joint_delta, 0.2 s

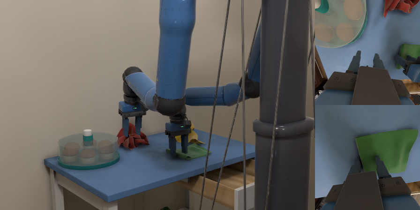R joints -23 10 74 0 -85 24, 458 -54 839, -1 -1 -100, -2 -100 1, 46. L joints -11 7 96 0 -93 1, 509 132 942, 17 -3 -98, -17 -99 0, 40. Torso joints 818. Base. Camera -984 1012 1401, 81 -55 -20, -56 -83 -3

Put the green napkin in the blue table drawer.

R500502490500508500500
